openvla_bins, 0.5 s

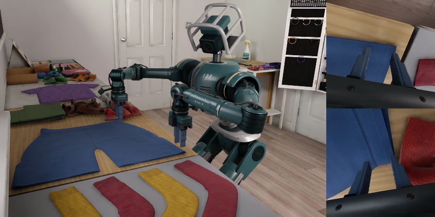R -225 36 1520, 0 95 30, -44 -28 86, 36. L 68 136 1210, 0 96 28, 45 25 -86, 36. Base. Camera 1337, 1 -95 -30

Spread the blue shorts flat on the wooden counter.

128 134 130 129 129 129 83 127 134 130 128 128 128 84 128 128 128
